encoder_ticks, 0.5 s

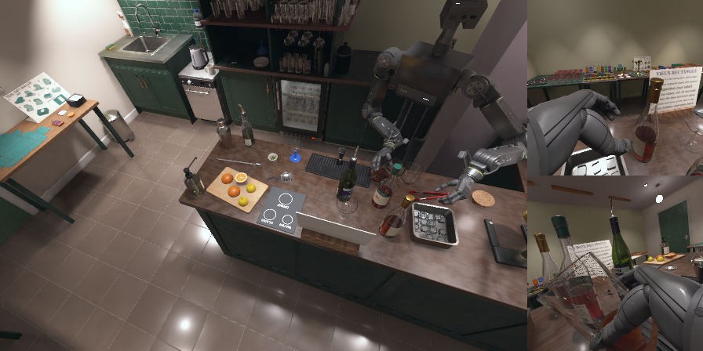R joints 6 3 -53 103 -55 -51 119, 479 97 116, 62 63 -48, 78 -55 29, 81, tips 12 -15 102, 17 81 106, 3 81 107, -11 80 103, -24 81 89. L joints 20 61 -11 107 50 -52 69, 584 355 258, 43 -51 -74, -84 -53 -12, 40, tips 13 -13 104, 20 -65 105, 5 -66 105, -8 -34 55, -18 -33 50. Torso joints 924. Base. Camera 1396 332 1141, -36 -50 -79, -73 68 -10
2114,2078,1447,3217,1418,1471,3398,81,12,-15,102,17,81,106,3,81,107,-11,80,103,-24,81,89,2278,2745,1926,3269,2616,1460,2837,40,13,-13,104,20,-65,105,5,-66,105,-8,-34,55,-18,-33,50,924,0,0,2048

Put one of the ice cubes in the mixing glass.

2187,2066,1384,3177,1505,1493,3260,68,12,13,106,16,63,108,4,66,106,-9,72,103,-24,81,89,2268,2858,1838,3201,2850,1480,2364,40,13,-13,105,20,-66,105,5,-65,105,-8,-34,55,-18,-33,50,924,0,0,2048
